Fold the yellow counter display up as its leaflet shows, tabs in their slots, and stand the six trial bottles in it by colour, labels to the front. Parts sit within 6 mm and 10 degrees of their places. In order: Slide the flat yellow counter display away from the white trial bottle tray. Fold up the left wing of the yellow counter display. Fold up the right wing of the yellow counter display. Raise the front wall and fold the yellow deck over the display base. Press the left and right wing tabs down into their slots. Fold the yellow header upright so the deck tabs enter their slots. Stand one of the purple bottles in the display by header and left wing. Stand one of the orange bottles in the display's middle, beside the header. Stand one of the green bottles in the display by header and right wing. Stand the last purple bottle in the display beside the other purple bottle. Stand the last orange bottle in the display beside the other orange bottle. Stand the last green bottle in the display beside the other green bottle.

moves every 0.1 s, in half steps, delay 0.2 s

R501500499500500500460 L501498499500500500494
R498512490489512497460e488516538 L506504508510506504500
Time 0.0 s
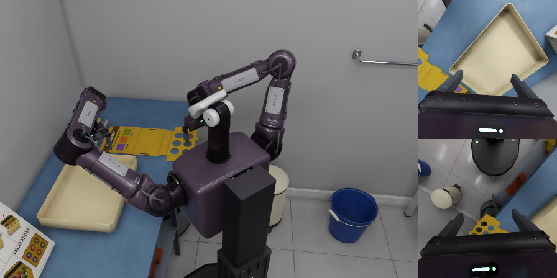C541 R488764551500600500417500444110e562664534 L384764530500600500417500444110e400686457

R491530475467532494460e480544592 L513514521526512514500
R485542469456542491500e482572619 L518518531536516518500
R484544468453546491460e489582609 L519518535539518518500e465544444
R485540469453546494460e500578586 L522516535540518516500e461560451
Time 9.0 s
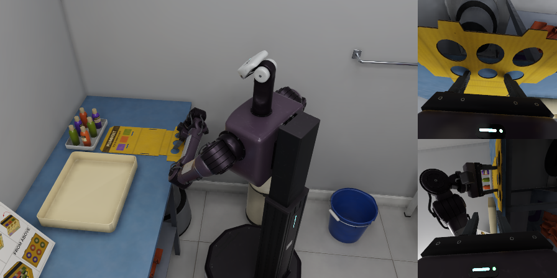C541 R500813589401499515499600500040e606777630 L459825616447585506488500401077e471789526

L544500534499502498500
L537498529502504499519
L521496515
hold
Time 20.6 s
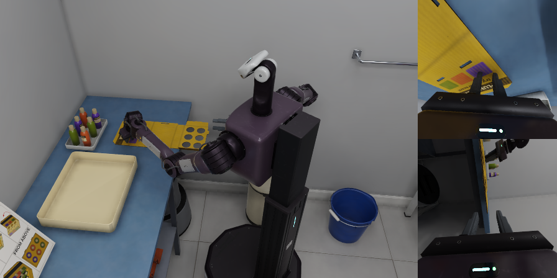C541 R503825652401500515500400500040e617766632 L395824619472591532425500433022e465781531

R442498505
R444500504
R448498504
R469496503
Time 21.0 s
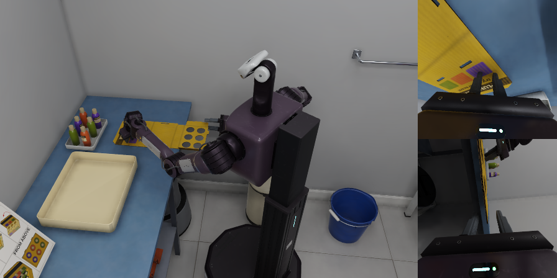C541 R490826654401500515500400500040e609771633 L395824619472591532425500433022e465781530

R490498499
hold
R501500497500500500460
hold
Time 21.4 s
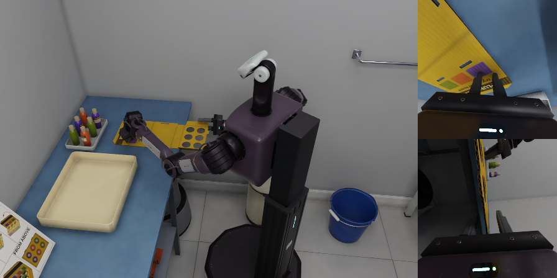C541 R484825654401500515500400500040e607773634 L395824619472591532425500433022e465781530

R499498498
R499498498
hold
hold
hold
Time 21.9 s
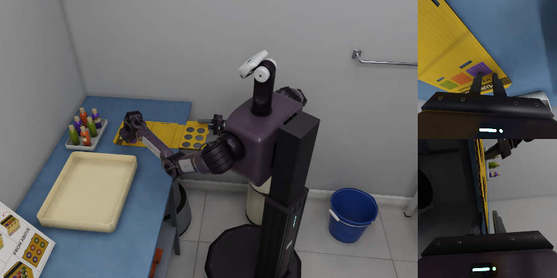C541 R484825654401500515500400500009e607773633 L395824619472591532425500433022e465781530

hold
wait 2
R501492497526500496500
R500488496550500493500
R500486496558500491500
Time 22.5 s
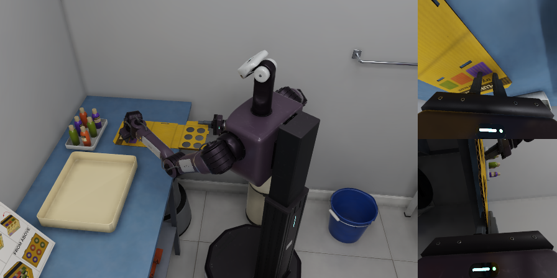C541 R484825654401500515500400497003e607772634 L395824619472591532425500433022e465781530

R499486494558500491500
R498486492558498491500
R499488491559498492500e493488511
R498490489559500492500
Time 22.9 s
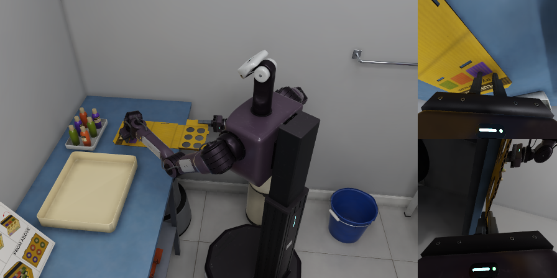C541 R484822654401500515493411455003e607770635 L395824619472591532425500433022e465781530

R498490489558500491500
R497490488558500491500
R497492488558500491500
R497494488558500491500
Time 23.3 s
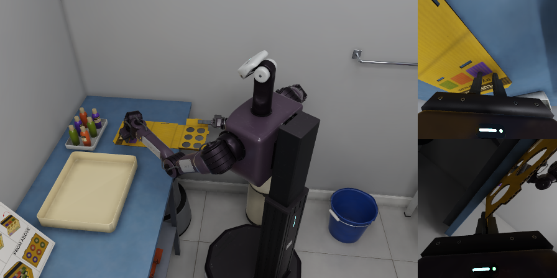C541 R484820651401500515488444418003e606767637 L395824619472591532425500433022e465782530

R499496487559500492500
R498498485558500491500
R498498485558500491500
R498500485558500491500e488494507
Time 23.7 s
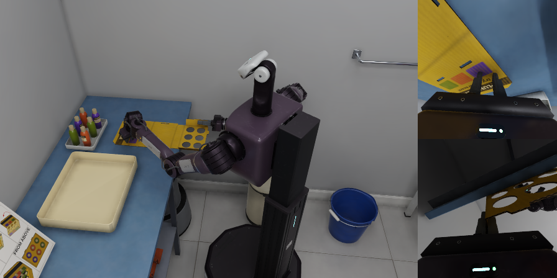C541 R483819649401500514486486402003e606767638 L395824619472591532425500433022e465782531

R498502485558500491500
R496502486558500491500 L501510494
R497502488549500491500
R499500498503500498500
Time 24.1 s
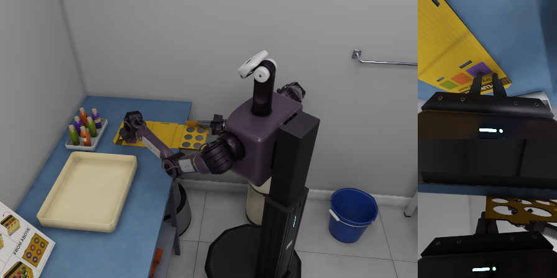C541 R483819646401499514486525404003e604766639 L395824619472591532425500433022e465782530

R501498509456500506500
R501498513437502508500
R501498513439500507540
R501498506463500504540
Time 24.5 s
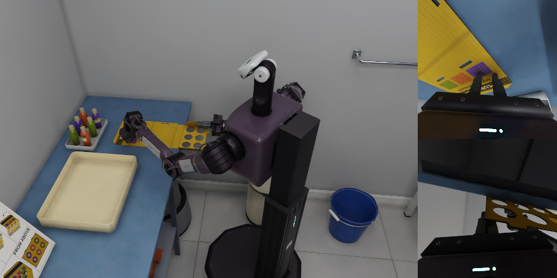C541 R483819647401499514486510402003e605766638 L395824619472591532425500433022e465782530

R500498500488502500540
R499498498499500498540
R499498498500500500540
R501498497500500500527
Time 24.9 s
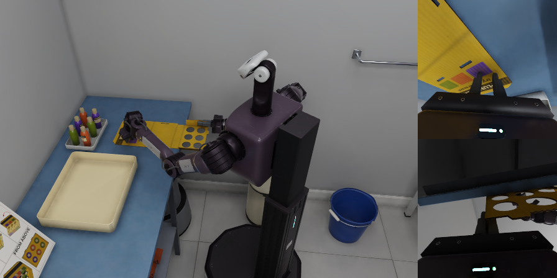C541 R483819648401500514486493401025e606766638 L395824619472591532425500433022e465782530

hold
hold
hold
hold
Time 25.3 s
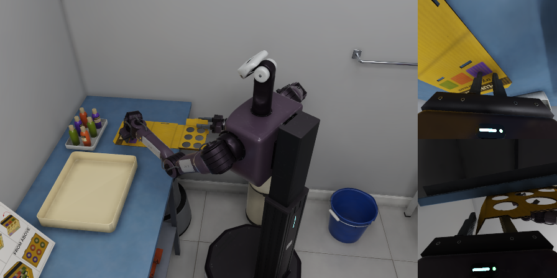C541 R483819648401500514486492401052e606766638 L395824619472591532425500433022e465782530

R549500491
R594502485503498501540e546468495
R599510482510488508540e534482494
R577520481518474517540e505514490
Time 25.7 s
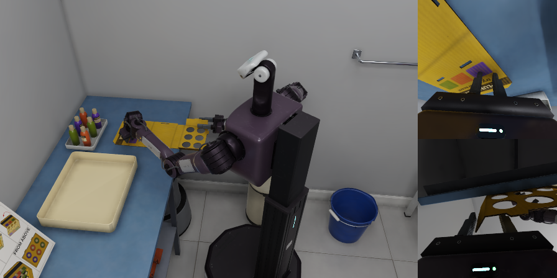C541 R494819647401500514486493401052e612762637 L395824619472591532425500433022e465782530

R554532481524466528540
R536536478525462534540
R520530479521470530539e455594457
R508520483514482522500e465582451
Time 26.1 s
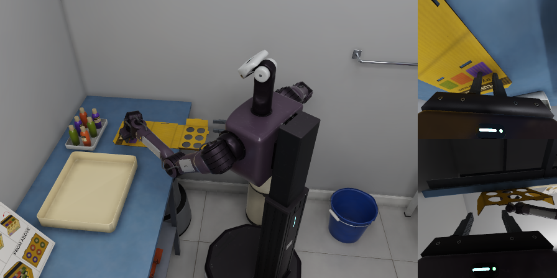C541 R506825644402484493506506400079e608772633 L395824619472591532425500433022e465781530

R506514487510488520500e464578442
R504514488510488520500e458578432
R504516488509488518500
R502518487505492520500
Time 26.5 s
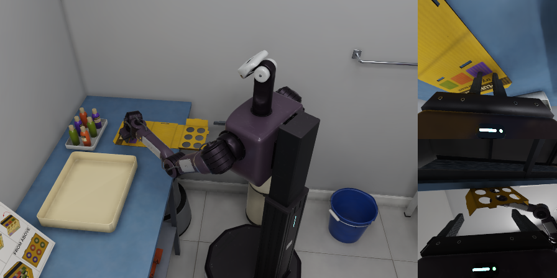C541 R509829641408469476519519404110e600790621 L395824619472591532425500433022e465782530

R494518487502496527500
R491516485500496531500
R489510486498498532500e423514477
R468498489488512533500e435508479
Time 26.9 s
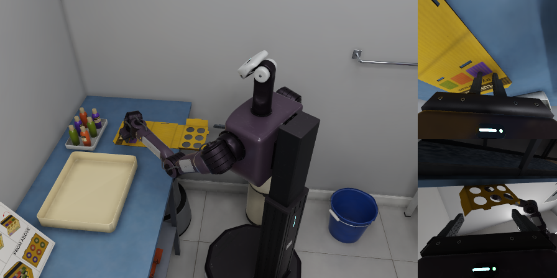C541 R508834638417454470520526405110e585802605 L395824619472591532425500433022e465782530

R443484495476526534500e445512463
R430474501466536521500e475520445
R434468507461540510500
R462476507474528504500
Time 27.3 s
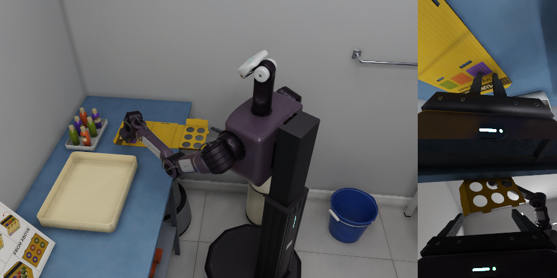C541 R499833637428431488502516401110e575805597 L395824619472591532425500433022e465782530

R489490505491510501500
hold
hold
R486484499
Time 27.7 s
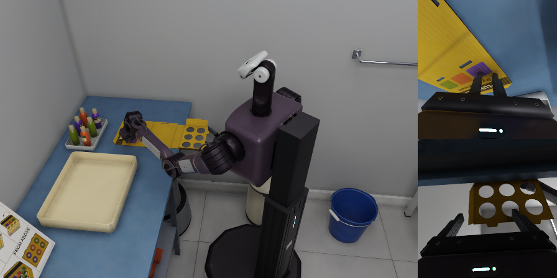C541 R492829638430429510485500401110e576806591 L395824619472591532425500433022e465782530

R470470504500498500500
R466464502
R468466498
R481480495
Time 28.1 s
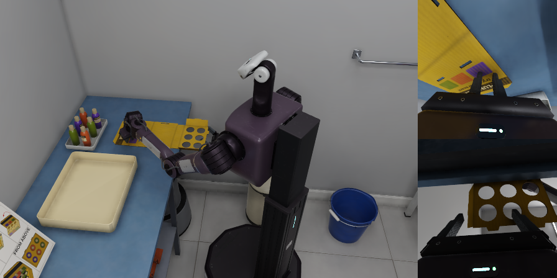C541 R487824639430429509486500401110e576806592 L395824619472591532425500433022e465782530

hold
hold
R500498500500500500465
hold
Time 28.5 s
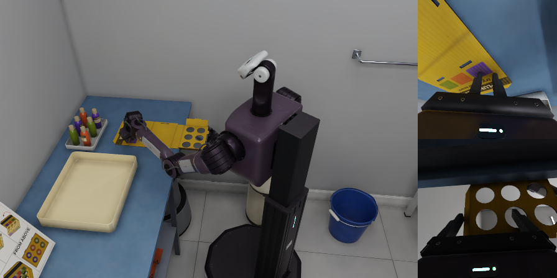C541 R485822639430429510486500401110e577806593 L395824619472591532425500433022e465782530

hold
hold
hold
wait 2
R502500499
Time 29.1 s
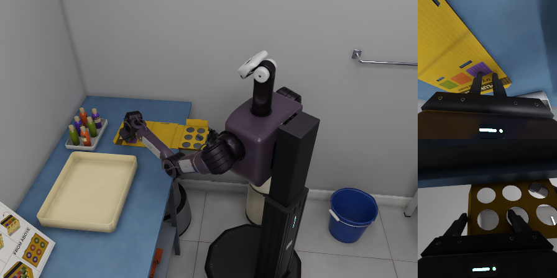C541 R485822638430429509486500401080e577806593 L395824619472591532425500433022e465782530

hold
hold
R502500499499500498506
hold
hold
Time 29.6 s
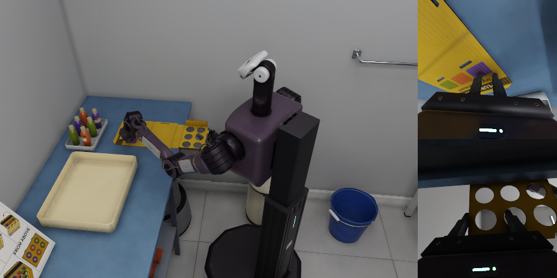C541 R485822638430429509486500401079e577806593 L395824619472591532425500433022e465782530

hold
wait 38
R495470503498500485500
R489444505496500470500
R484440500495502465500
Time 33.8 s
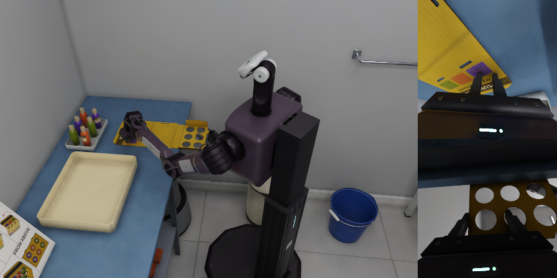C541 R484819639427433510487500401079e583805596 L395824619472591532425501433022e465782530

R477444500495500465500
R468450501496498463500
R462456500496498463500
R457462498496498463500
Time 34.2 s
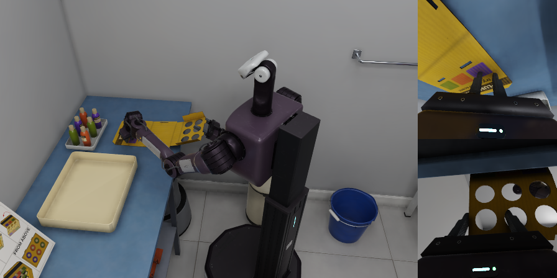C541 R479806641410459513486500401078e603793615 L395824619472590532426500433022e465782530

R454466498496498463500
R451472500496500463500
R449476501496500463500
R447482502494498464500
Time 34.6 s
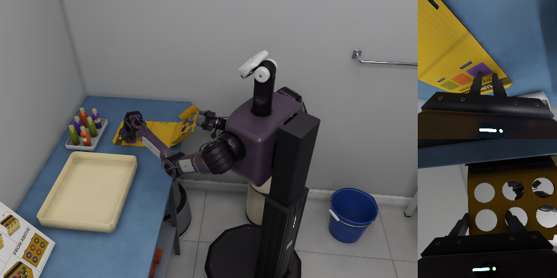C541 R470799641403482514486500401078e608782626 L395824619472590532425500433022e465782530

R447488502494498464500
R445496503496498463500
R444500504496498463500
R445508503496500463500
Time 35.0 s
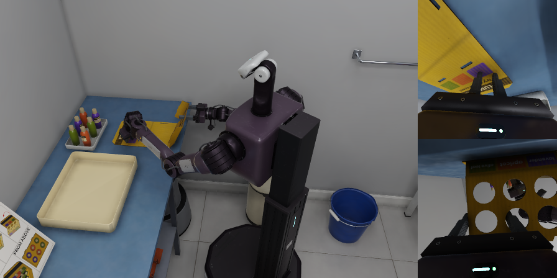C541 R459796643401510514486500401078e603776633 L395824619472590532425500433022e465782530

R445516503496500463500
R448524504496500463500
R448534504495500461500
R451542504497500460500
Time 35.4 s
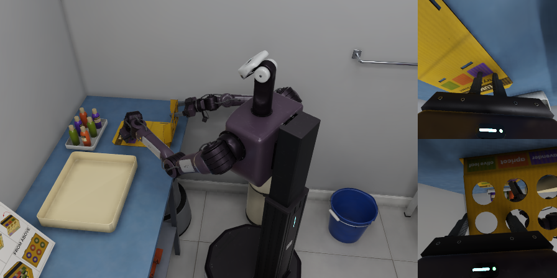C541 R448795644408536513486499401078e588774638 L395824619472590532425500433022e465782530

R455546504497500460500 L502510496499500498500
R458546504498498462500
R460542503496498463500
R463542504496498463500
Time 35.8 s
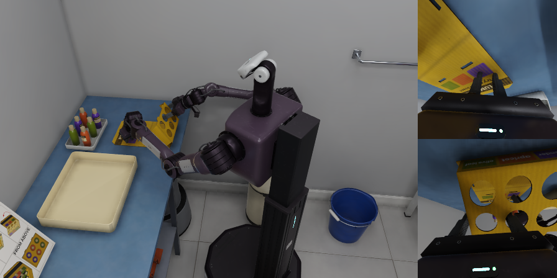C541 R437803645422561511486499401078e567771638 L395824619472590532426500433022e465782530

R467542504497498464500
R473544502497500464500
R479542501496500467500
R490526499497500480500
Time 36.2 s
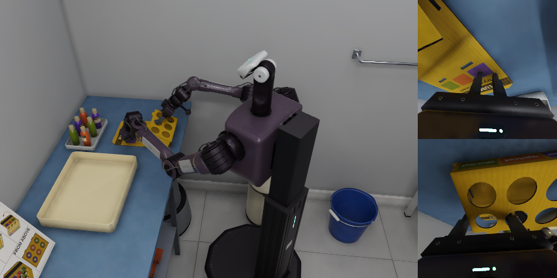C541 R430813646442581508486500401078e545764634 L395824619472590532426500433022e465782530

hold
hold
L509460485501492502538
L519414474502480503500
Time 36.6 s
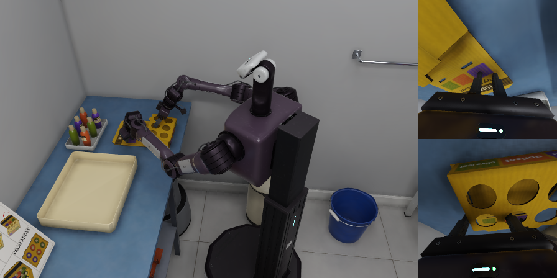C541 R429816647449586507486500401078e538760631 L395824619472590532426500433022e465782530

L542396472510464508500
L571410471516452511500
L594434473518452510500
L607458479516458507500
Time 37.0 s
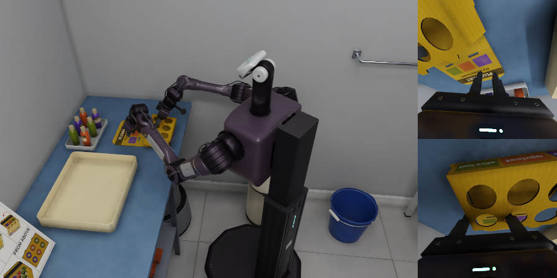C541 R429816647449586507486500401078e539760631 L406803613457585529448503414038e469790523

L613486482512462504500
L617510484504464502500
L615530488494466501500
L603542488488468503500
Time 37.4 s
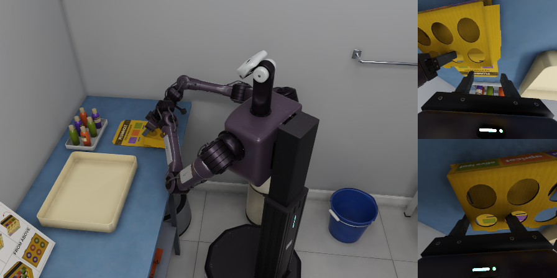C541 R429816647449586507486500401078e539760631 L428801609447582523471508405060e465791514

L559548492489478502500
L512550497493490500500
L486548499
L478540502500500500460
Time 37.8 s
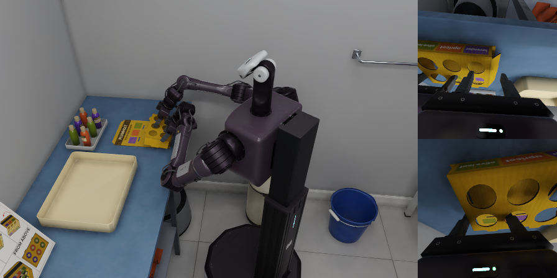C541 R429816647449586507486500401078e538760631 L441812608444582507488500401060e463788517

L484522500500500500460
L496506498500500500460
hold
L502498499
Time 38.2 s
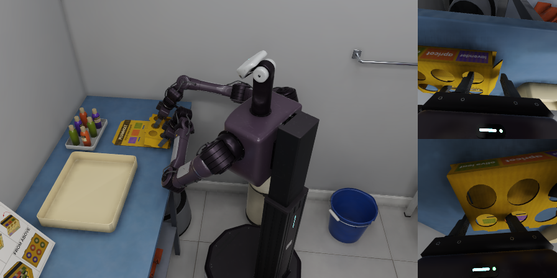C541 R429816647449586507486500401078e539760631 L438817609444582507488500401054e464789516

L500498500500500500470
R501500497
R502500499502500499500
hold
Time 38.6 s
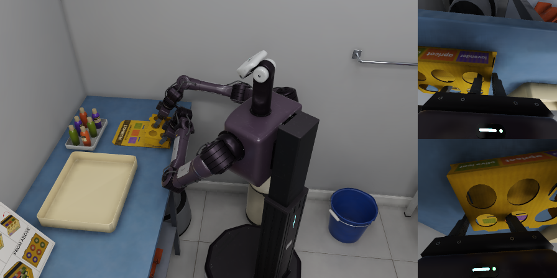C541 R429816646449586507486500401078e538760631 L438817609444582507488500401021e464789516

hold
hold
hold
R502506499 L501504497
R500510500 L501510497
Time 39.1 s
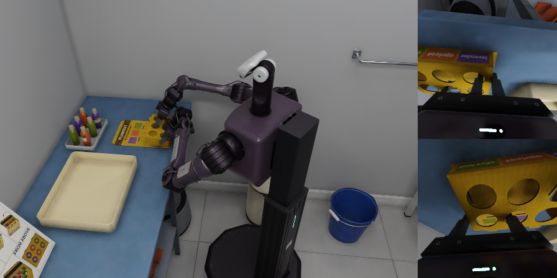C541 R429816646450586507486500401078e538760630 L438817609444582507488500401018e464789516

R498508501 L498508497
R496504500 L494506499
R496506500 L494506499
R497508499 L498508497
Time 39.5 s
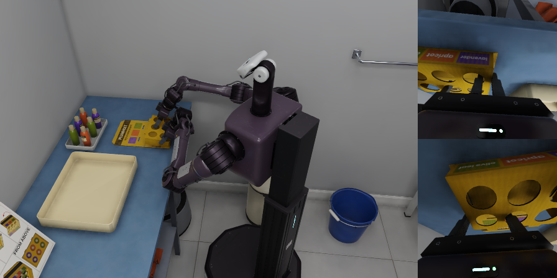C541 R428818646450586507486500401078e537760630 L437818609444582507488500401018e464789516

R500512500 L501508497
R502514499 L501508497
R502514499
R503514501
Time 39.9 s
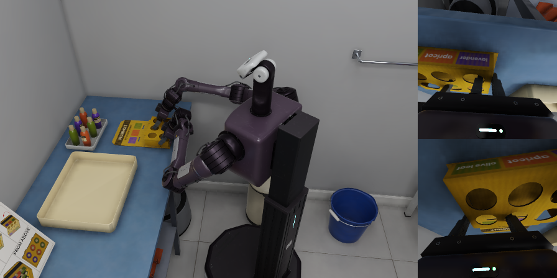C541 R427819647450586507486500401078e537761629 L437819609444582507488500401018e464790516

hold
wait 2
R502506499500500500490 L501500497500500500532
R502502499 L501496497
hold
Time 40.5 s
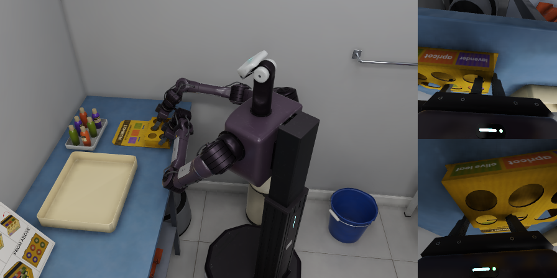C541 R427820646449586507486500401078e537761629 L437819609444583507488501401018e464790516

hold
hold
hold
hold
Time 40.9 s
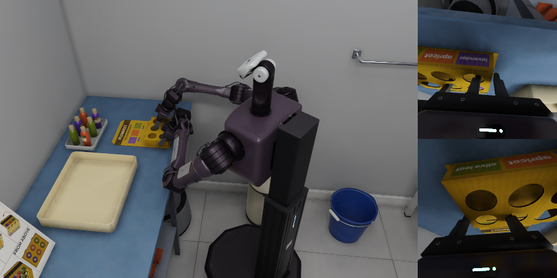C541 R427820647449586507486500401077e537761629 L437819609444583507488500401042e464790516

hold
hold
L522462489507500500460
R503500498499500503500 L536430478515498502460
R506486499503500520500 L517438471533498508460
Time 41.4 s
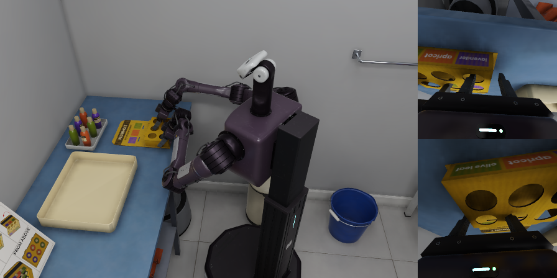C541 R427820647449586507486500401077e537761629 L439816608444582509488503401050e463790515

R511468498504500537500e587542536 L491458466549498515500
R518462496505500546500 L481468458556498515500
R521460492506498548500 L475470452558500514462
R524462493506498548500 L465472446559506513500e452440365
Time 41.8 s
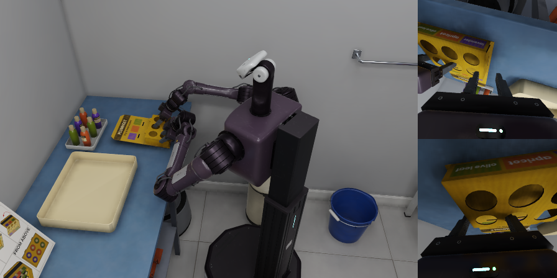C541 R429814647432573509486499401077e553768635 L439805601437570534488534407024e454786497

R523466495505500546500 L458472446556510510500e469432364
R523472495504500537500 L458476462540514501500e504462387
R518480496503500528500 L457482479526516493500e525490414
R515482498504500526500 L456484485517516490500e521490435
